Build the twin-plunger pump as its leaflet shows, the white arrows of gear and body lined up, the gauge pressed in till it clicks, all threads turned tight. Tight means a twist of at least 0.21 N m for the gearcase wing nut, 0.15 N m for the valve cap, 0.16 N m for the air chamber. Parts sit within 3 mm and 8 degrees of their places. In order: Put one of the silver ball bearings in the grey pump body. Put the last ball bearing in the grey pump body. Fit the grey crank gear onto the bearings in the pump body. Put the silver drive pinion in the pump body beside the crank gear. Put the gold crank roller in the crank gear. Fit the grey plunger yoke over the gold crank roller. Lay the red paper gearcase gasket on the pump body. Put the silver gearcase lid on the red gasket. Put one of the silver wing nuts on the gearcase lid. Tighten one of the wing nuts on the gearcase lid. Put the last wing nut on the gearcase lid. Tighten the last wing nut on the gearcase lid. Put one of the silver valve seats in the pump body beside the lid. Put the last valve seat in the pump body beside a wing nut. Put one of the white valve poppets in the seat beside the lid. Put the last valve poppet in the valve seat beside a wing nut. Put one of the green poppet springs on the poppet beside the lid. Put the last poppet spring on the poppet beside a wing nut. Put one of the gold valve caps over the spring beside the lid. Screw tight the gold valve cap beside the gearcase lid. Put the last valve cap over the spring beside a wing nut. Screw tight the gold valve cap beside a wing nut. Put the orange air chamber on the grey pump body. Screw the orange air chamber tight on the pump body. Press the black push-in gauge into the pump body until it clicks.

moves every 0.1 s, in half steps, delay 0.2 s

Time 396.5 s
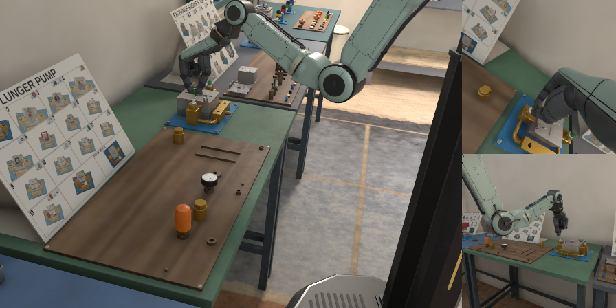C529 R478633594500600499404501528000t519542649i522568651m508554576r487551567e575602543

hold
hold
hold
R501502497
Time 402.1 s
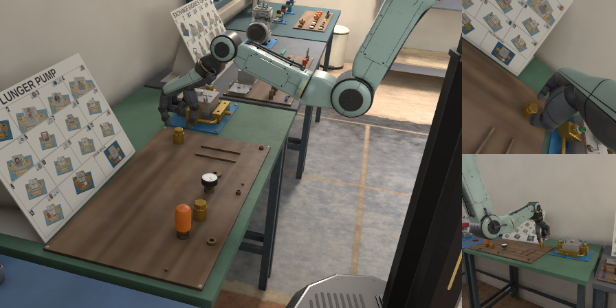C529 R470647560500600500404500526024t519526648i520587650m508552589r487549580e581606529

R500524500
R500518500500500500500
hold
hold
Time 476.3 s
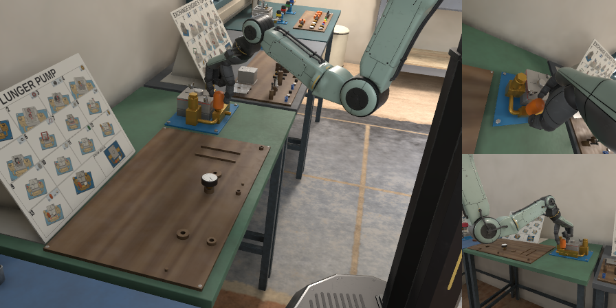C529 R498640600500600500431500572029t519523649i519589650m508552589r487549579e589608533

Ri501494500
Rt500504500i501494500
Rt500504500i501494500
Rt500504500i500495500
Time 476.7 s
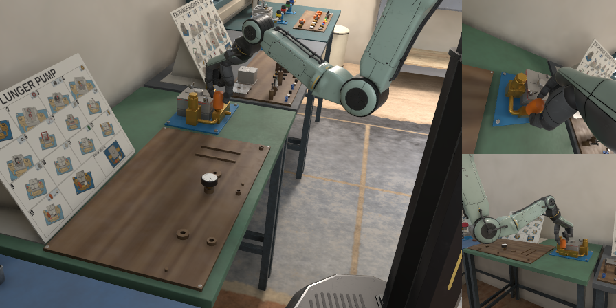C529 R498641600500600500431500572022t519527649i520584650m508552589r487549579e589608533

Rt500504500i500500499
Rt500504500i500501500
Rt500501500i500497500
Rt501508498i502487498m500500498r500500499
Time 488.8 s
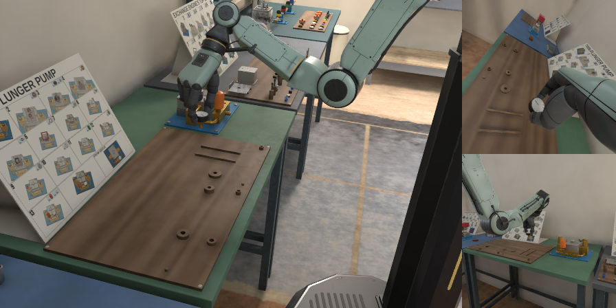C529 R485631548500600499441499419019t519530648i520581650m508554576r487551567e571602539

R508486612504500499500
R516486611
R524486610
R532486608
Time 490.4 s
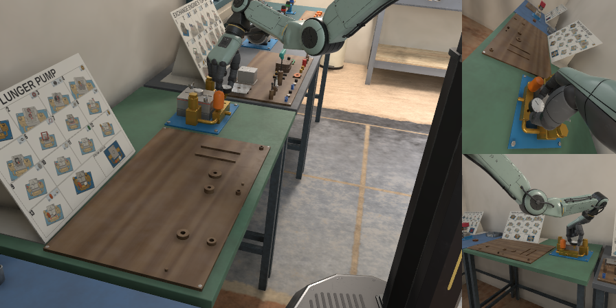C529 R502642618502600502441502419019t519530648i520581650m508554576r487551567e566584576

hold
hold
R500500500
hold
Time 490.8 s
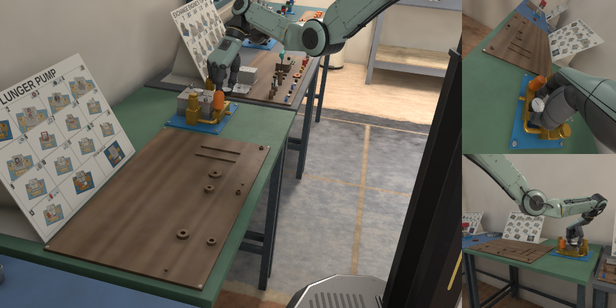C529 R503643617502600502441503419019t519530648i520581650m508554576r487551567e566584575

R500504500
R500506500
R500506500
R498506501
R500506500
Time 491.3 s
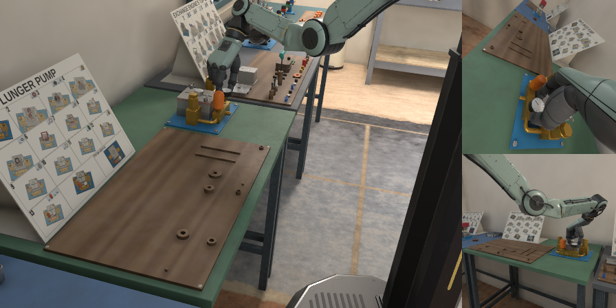C529 R503643617502600502441503419019t519530648i520581650m508554576r487551567e566584575

R500504500
R500504500
R500506500
R500506500
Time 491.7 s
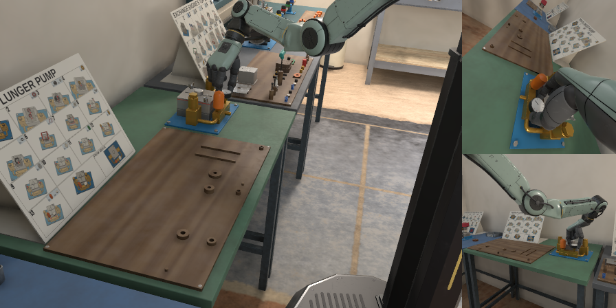C529 R502645617502600502441503419019t519530648i520581650m508554576r487551567e566584575

R500508500
R500508500
R499506498
hold
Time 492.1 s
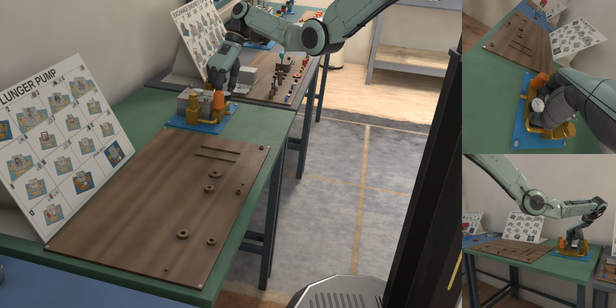C529 R502647618502600502441503419019t519530648i520581650m508554576r487551567e566584575

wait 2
R500502500
R500506500
R502508499
R502512499
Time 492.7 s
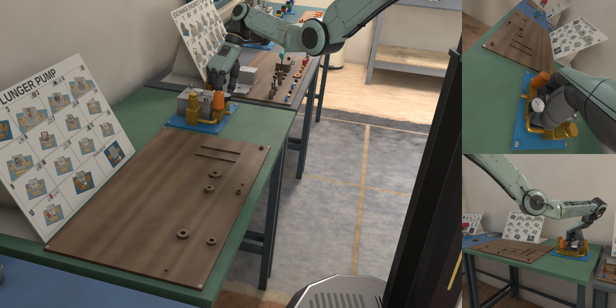C529 R502647617502600502441503419019t519530648i520581650m508554576r487551567e566584575

R500516500
R502518499
R502522499
R502526499
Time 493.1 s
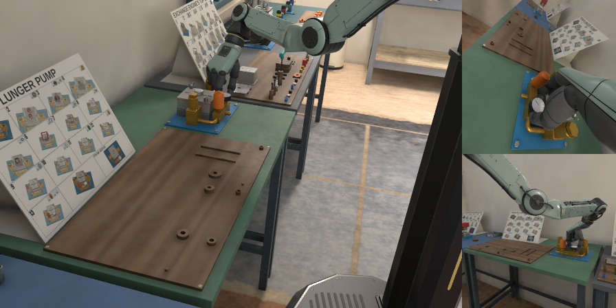C529 R502648617501600502441503419019t519530648i520581650m508554576r487551567e566583576

R502530499
R502532499
R498502501
hold
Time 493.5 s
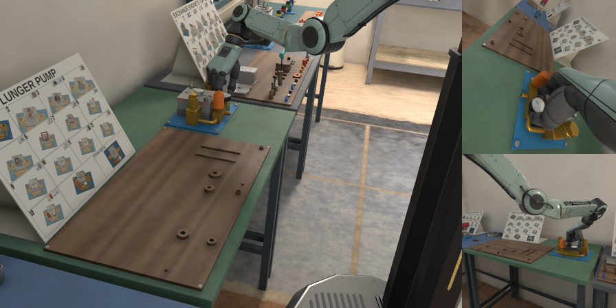C529 R502648618501600503441503419019t519530648i520581649m508554576r487551567e566583576

hold
hold
hold
hold
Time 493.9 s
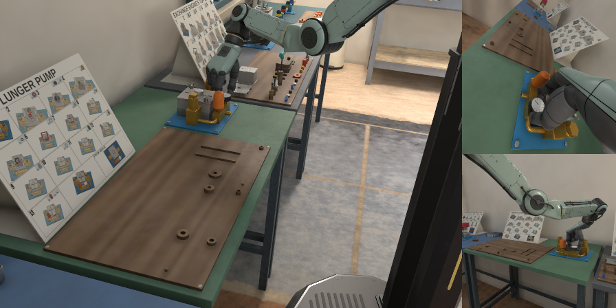C529 R502648618502600502442503419019t520529648i520581649m508554576r487551567e566583576

R502502499
R502498499
R500496500
R500494500
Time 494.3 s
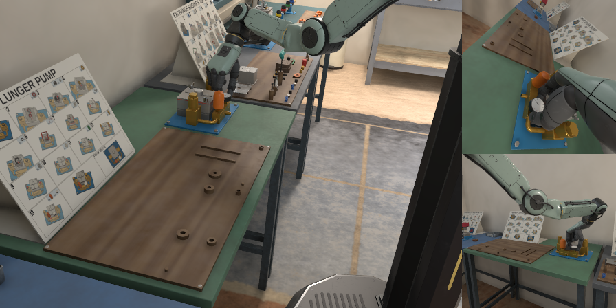C529 R502648618502600502442503419019t519529648i520581650m508554576r487551567e566584575

R500490500
R500488500
hold
hold
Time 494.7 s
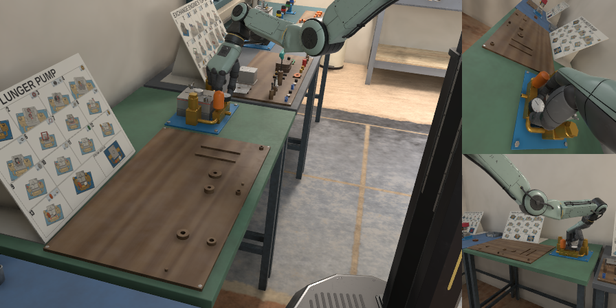C529 R502648617502600502441503419019t519529648i520581650m508554576r487551567e566584575

R502498499
hold
hold
hold
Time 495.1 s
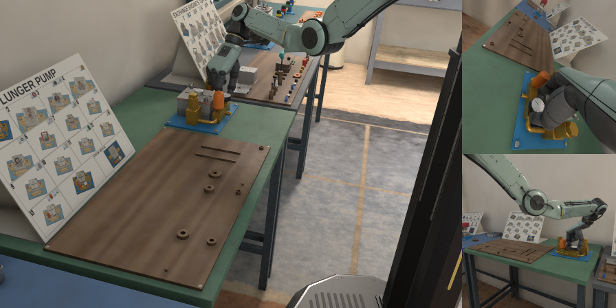C529 R502648617502600502441503419019t519529648i520581650m508554576r487551567e566584575

R500500500
hold
hold
hold
Rt502522494i504478494
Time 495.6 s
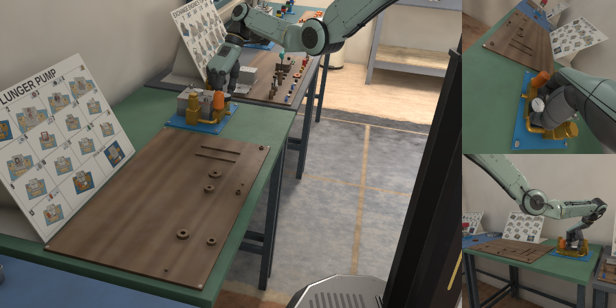C529 R502648618502600502441503419019t519529648i520581650m508554576r487551567e566584575

Rt500506499i501493499
Rt500499500i500501500
hold
Rt500499500
Ri500500499
Rt500497500i499503500
Rt500495500i499506500m500499504r500499504
Ri499506500m500500507r500499506
Rt500498500i500503500m500500507r500499506
R500496500m500500507r500499507
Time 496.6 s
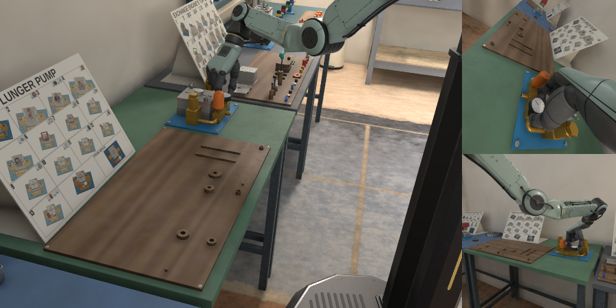C529 R502648618502600502441503419028t519524649i519587650m508554578r487551569e566584575

R500486500t500501500m500499506r500499506
R502474499499502498500r500499505
R502458499499506498500m500499503
R502442499500512500500
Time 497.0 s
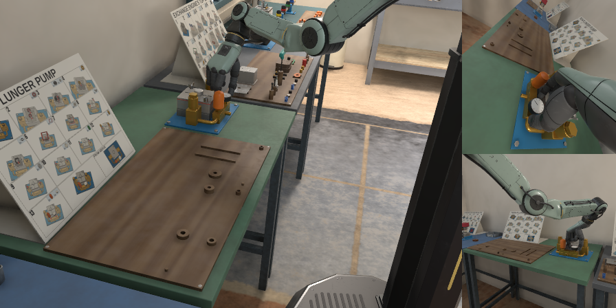C529 R502645618502600502441503419029t519523649i520589650m508553587r487549578e566584575

R506430498499526503500
R513426495499536503500m500500501r500500501
R517430494498538501500
R517438494496534501500
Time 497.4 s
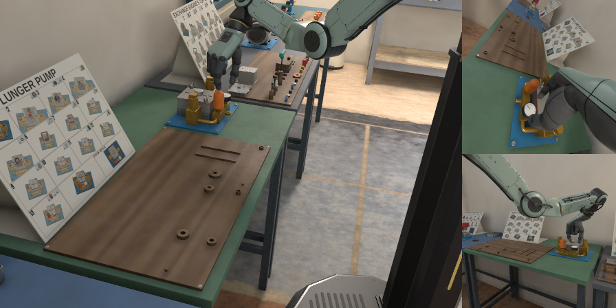C529 R503634617502600502433503426028t519523649i520589650m508552589r487549579e569586573

R516452496496524501500
R512466498498514501500
R506482498
R502494499500502500500
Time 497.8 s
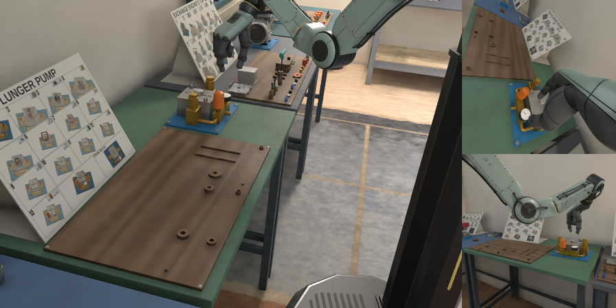C529 R506620616500600501417501444028t519523649i520589650m508552589r487549580e574591570

hold
hold
hold
hold
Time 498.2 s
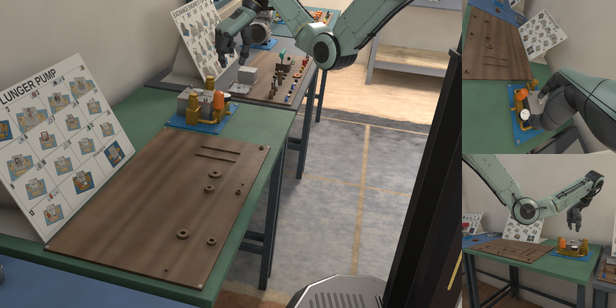C529 R507618616500600500415500447028t519523649i520589650m508552589r487549580e574591570

hold
hold
hold
hold
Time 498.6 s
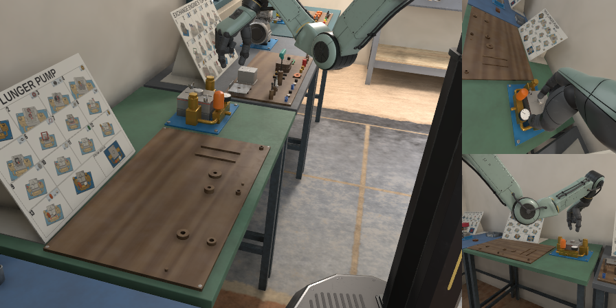C529 R507618616500600500415500447028t519523649i520589650m508552589r487549580e574591570

hold
hold
hold
hold
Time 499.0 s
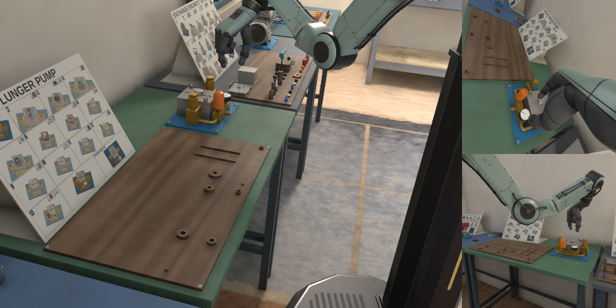C529 R507618616500600500415500447028t519523649i520589650m508552589r487549580e574591570

done
